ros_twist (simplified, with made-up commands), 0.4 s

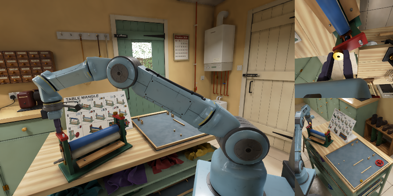R 715 130 1059, -1 0 -100, -79 62 0, 24. Base. Camera 144 460 1291, 41 -89 -21, -91 -41 -6

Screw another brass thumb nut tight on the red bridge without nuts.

twist: {linear: {x: 0.006, y: 0.005, z: 0.001}, angular: {x: 0.00, y: -0.01, z: -0.59}}
gripper: {position: 0.000}
cmd_vel: {linear: {x: 0.000, y: 0.000}, angular: {z: 0.000}}
